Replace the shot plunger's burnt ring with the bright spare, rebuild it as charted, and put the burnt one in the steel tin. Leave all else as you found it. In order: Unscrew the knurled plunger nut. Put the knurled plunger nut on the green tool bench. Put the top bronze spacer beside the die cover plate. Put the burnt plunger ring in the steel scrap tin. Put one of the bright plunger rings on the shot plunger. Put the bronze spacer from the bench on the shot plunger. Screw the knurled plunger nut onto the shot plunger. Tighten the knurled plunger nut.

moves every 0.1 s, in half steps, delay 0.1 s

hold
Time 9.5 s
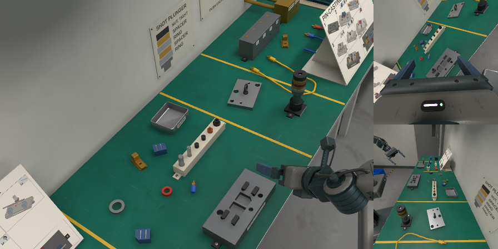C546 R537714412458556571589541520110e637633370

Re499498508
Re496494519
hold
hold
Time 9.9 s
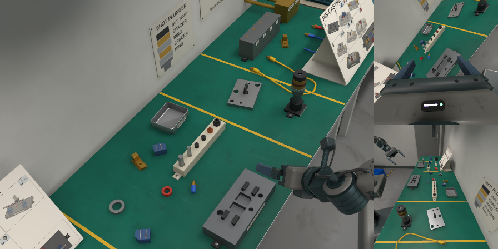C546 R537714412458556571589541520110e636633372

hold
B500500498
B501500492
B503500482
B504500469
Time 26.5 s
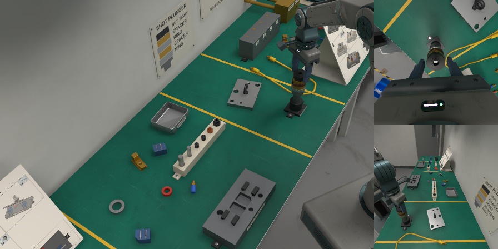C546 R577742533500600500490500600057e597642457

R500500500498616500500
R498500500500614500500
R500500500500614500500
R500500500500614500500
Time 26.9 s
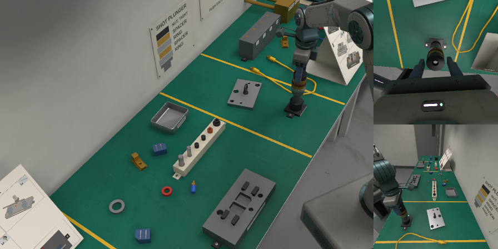C546 R577742533500600500559500581057e592643456

R500500500500602500500
R500500500500576500500
R500502500498558500500e463510492
R500502500498544500500e442518486
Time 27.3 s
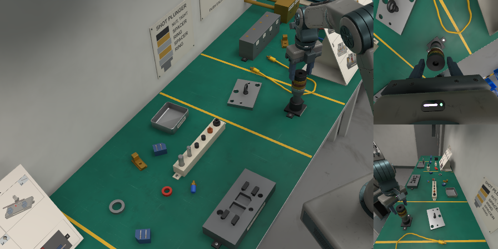C546 R577743533500600500596500528057e586644454

R498500500500524500500
Re481506492
hold
R500500500500500500500
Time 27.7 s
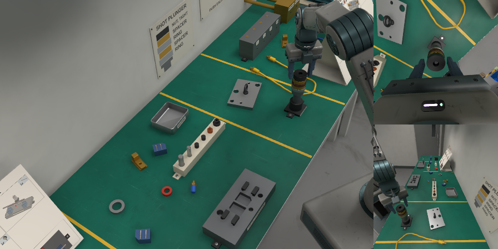C546 R577742533500600500599500512057e580646453

hold
R502500500500494500460
R502500500500472500460e492504497
R502500500500446500460
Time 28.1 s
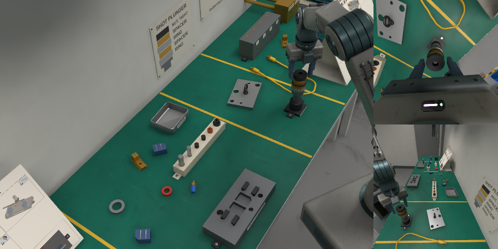C546 R577743533500600500598500520045e580647452

R502500500502418500490
R502500500502396500490
R502500500502386500490
R502500500502384498500
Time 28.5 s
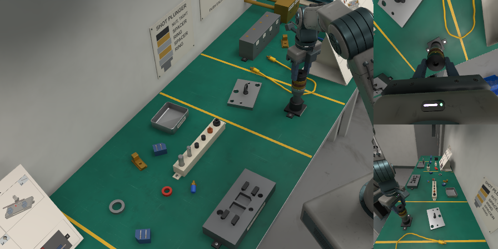C546 R577743533500600500563501578045e585645454

R502498500502384500500
R502498500502384500500
R502498502502384500500
R502498502504384500500
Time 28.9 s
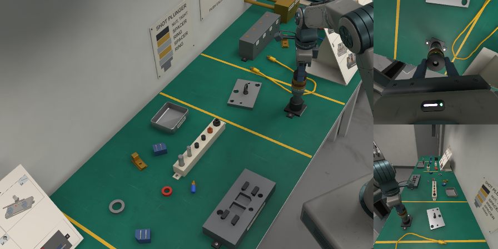C546 R577743533500600499485501599045e590643456

R502498502504384500500
R502498502502386502500
R502498502502386502500
R502498502502384502500
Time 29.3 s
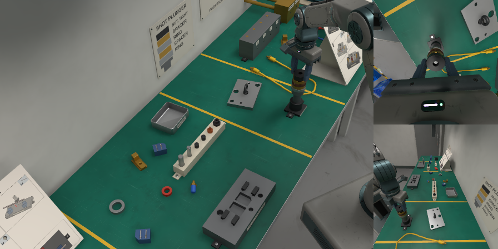C546 R577742533501600499423501564045e595643457

R502498502502384502500
R502498502502384502500
R500498502502386502500
R500498502502386502500
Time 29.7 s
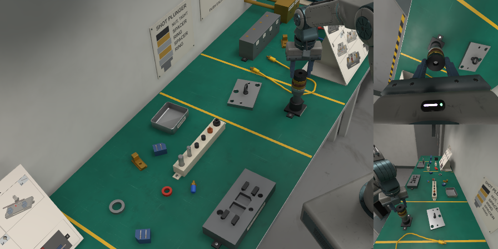C546 R577742533501600500401501485045e600642459

R500498502500384502500
R500498502500384502500
R500498502500384502500
R500498500500384502500
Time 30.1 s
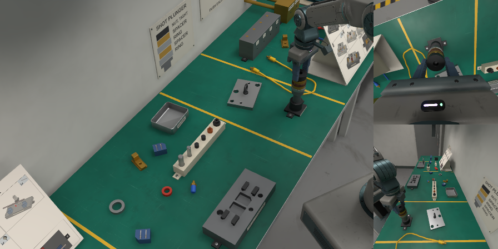C546 R577742533501600500444500417045e605642460

R500498500500384502500
R500498500500386500500
R500498500500386500500
R500498500500384500500
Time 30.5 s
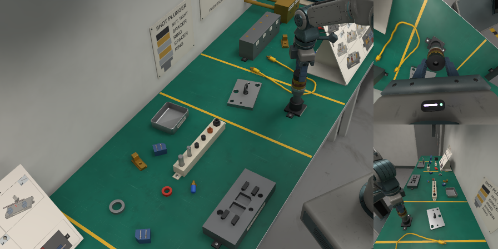C546 R577742533500600500534500406045e609642462

R500498500500384500500
R500498500500384500500
R500498500502384500500
R500498500502384500500
